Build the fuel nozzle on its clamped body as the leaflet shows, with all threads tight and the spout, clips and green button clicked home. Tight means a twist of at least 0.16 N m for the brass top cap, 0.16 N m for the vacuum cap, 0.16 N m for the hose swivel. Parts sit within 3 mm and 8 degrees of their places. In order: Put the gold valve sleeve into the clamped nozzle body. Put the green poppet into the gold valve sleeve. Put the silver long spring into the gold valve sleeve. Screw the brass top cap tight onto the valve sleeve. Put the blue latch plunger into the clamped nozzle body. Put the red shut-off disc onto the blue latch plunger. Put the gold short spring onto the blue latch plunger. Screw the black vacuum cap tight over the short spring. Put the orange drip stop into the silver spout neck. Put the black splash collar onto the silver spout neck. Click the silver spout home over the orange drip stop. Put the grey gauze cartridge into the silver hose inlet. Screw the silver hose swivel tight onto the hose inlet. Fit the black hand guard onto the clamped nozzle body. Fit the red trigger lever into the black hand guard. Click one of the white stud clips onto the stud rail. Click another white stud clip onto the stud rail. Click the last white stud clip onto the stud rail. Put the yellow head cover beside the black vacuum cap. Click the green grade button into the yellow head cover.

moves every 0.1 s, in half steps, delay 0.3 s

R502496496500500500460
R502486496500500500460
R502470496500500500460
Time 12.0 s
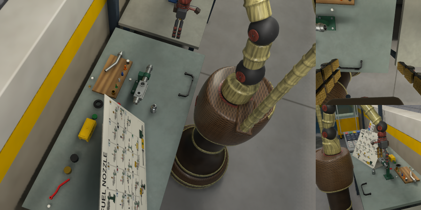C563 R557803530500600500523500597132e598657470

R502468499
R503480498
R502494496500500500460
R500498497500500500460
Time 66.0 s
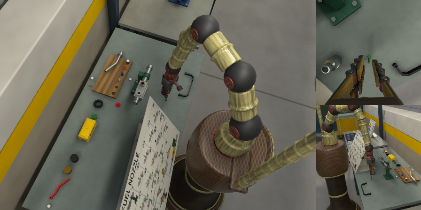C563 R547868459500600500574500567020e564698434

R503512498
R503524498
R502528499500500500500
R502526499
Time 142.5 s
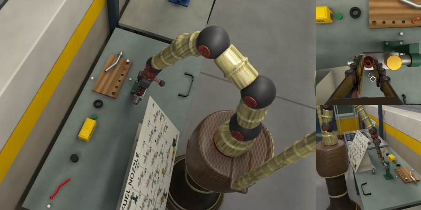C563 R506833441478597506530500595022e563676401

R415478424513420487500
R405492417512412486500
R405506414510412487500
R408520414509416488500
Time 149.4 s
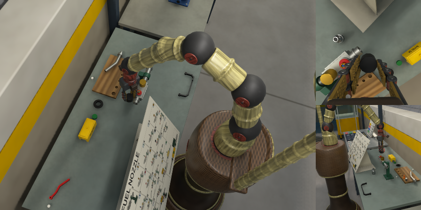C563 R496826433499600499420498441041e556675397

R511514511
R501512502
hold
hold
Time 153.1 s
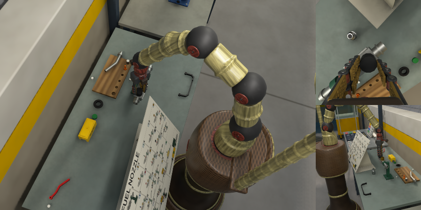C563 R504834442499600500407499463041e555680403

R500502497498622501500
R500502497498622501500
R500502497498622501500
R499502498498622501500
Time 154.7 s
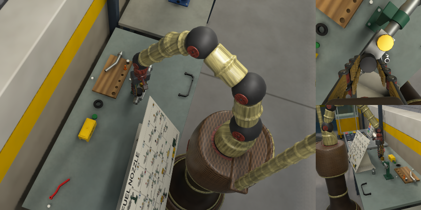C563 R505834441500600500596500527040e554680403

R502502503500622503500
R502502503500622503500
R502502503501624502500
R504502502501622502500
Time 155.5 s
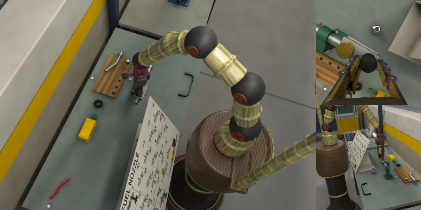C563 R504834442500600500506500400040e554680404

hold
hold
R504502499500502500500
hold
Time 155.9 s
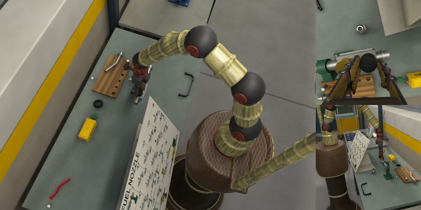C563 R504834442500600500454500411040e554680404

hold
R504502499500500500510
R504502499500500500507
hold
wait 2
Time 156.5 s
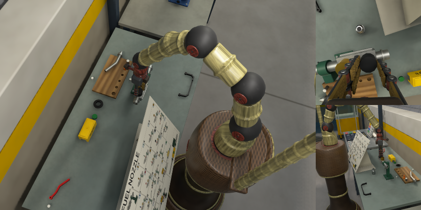C563 R504834442500600500453500412040e554680404

R502496499
R502494496501474502500
R502494496501430502500
R503496498501394502500
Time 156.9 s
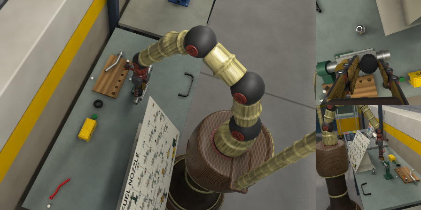C563 R504835442500600500453500412047e554680404

R502496499502382499500
R502498499502380499500
R500496497500378500500
R500498497500378500500
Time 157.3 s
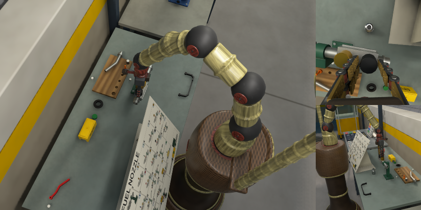C563 R505835442499600500513500401047e554680404

R502496499501380502500
R503496498503380500500
R503496498503380500500
R502496496502378499500
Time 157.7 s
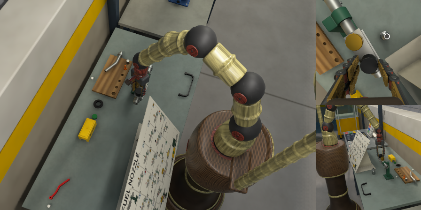C563 R504835442499600500583501444047e554680404

R500498497500378500500
R502496499500378500500
R502498499500380500500
R502496499503380500500
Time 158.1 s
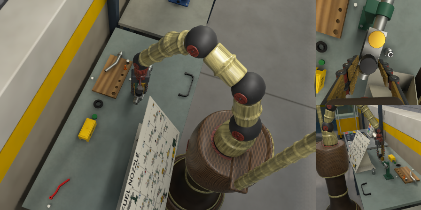C563 R504835442499600500597501525047e554680404

R503496498503380500500
R502496496503378500500
R502496496500378500500
R500498497500380500500
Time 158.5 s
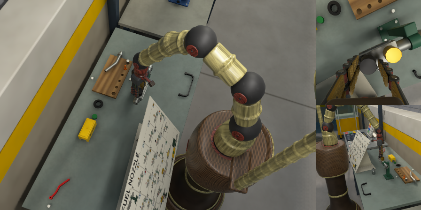C563 R504835442499600500546500589047e554680404

R502496499502380499500
R502498499503380500500
R502496499503378500500
R503496498501380502500
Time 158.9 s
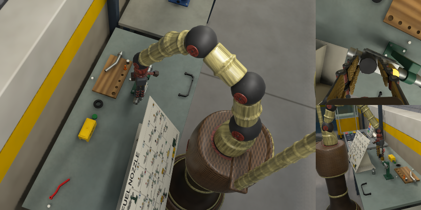C563 R504835442499600500465500594047e554680404

R502496496500380500500
R502498496502380499500
R500498497503378500500
R502496499501378502500
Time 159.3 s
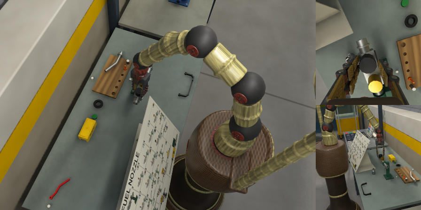C563 R505835442499600500407499536047e554680404

R503496498500380500500
R502496499502404499483
R500496497500448500500
R500496497
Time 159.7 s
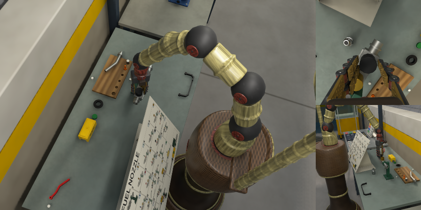C563 R505835442499600500411499454047e554680404

hold
hold
hold
hold
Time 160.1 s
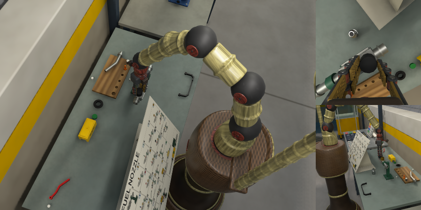C563 R504835442499600499424499435042e554680404

hold
hold
hold
hold
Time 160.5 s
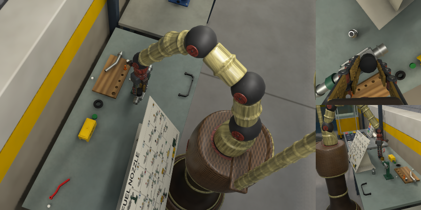C563 R504835442499600500424499435041e554680404

hold
R503498498500548500500
R503498498500594500500
R503498498500618500500
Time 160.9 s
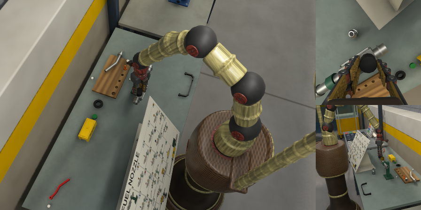C563 R504835442499600500424499435040e554680404

R503498498500620500500
R502498496500622500500
R502498496498622501500
R500498497498620501500
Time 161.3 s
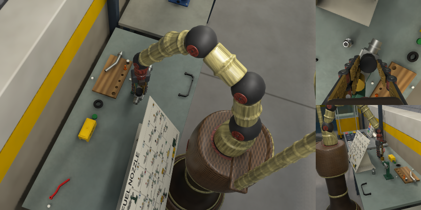C563 R505835442499600500400499502040e554680404

R500498497497620500500
R500498497498622501500
R499498498498622501500
R499498498497622502500
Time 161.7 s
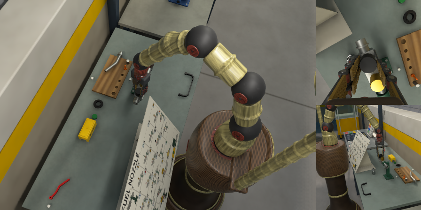C563 R505835442500600501435499576040e554680404

R497498500497620502500
R497498500497620502500
R497498500497622502500
R497498500497622502500
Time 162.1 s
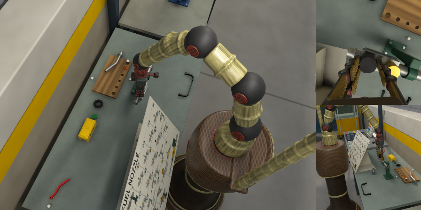C563 R505835442500600501513499599040e554680403

R498498501497622502500
R498498501498622504500
R500498503498622504500
R500498503498620504500
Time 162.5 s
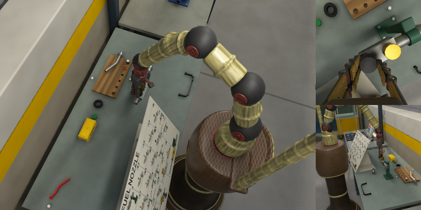C563 R505835441501600501583499556040e553680403

R500498503498620504500
R500498503501622504500
R501498504501622504500
R502498503501622504500
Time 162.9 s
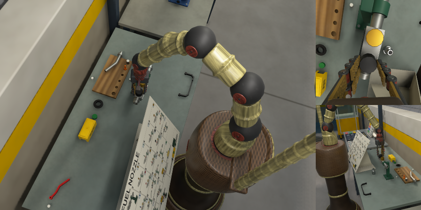C563 R505835441501600500597499476040e553680404

R502498503501622502500
R502498503501622502500
R504498502501620502500
R504498502501620502500
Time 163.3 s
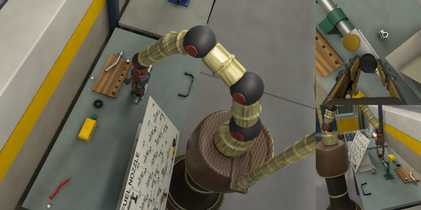C563 R504835441500600499546499411040e553680404

R503498500500614500500
R504498499500576500500
hold
hold
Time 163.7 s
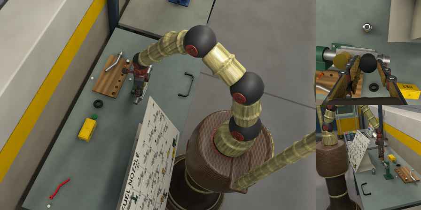C563 R504835442499600499475499403040e554680404

hold
R504498499502500499510
R504498499500500500507
hold
hold
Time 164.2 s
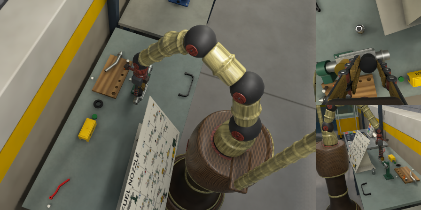C563 R504835442499600500453499411040e554680404

hold
hold
hold
hold
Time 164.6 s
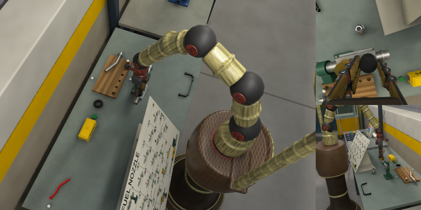C563 R504835442499600500453499412040e554680404

hold
hold
R500496497502474499500
R500496497503430500500
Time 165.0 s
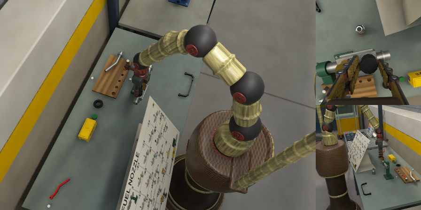C563 R505835442499600499453499412048e554680404

R500496497503394500500
R503496498501382502500
R503496498500380500500
R502496499500380500500
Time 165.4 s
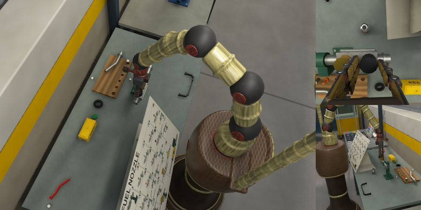C563 R504835442499600500492500400048e554680404

R500496497502378499500
R500496497503380500500
R503496498503380500500
R503496498500380500500
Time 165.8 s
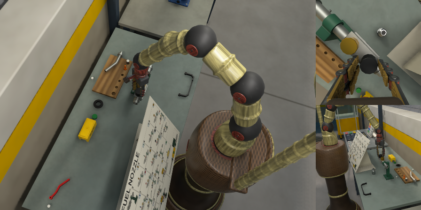C563 R504835442499600500561500421048e554680404

R503496498500378500500
R502496499500380500500
R502498499503380500500
R500498497503380500500
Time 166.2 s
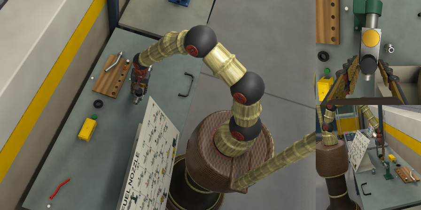C563 R505835442499600500600501503048e554680404

R500496497502378499500
R502494499502380499500
R502496499500380500500
R503498498501380502500
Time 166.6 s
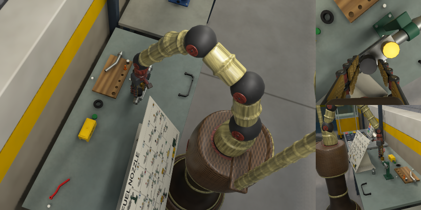C563 R504835442499600500564500577048e554680404

R502498499501378502500
R502496496503380500500
R500496497502380499500
R500496497502380499500
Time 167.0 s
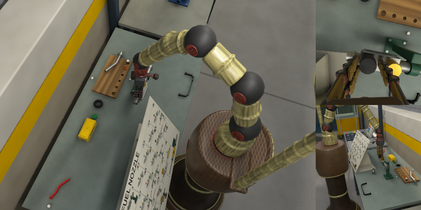C563 R505835442499600500496500600048e554680404

R502496499500378500500
R503496498501380502500
R503496498501380502500
R502496496503380500500
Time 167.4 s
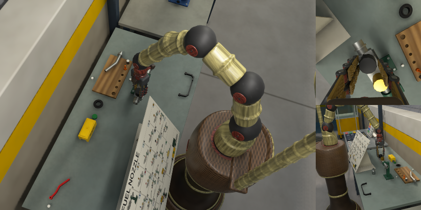C563 R504835442500600500417500555048e554680404

R500496497503378500500
R500498497502380499500
R502498499500404500483
R502496499500450500500
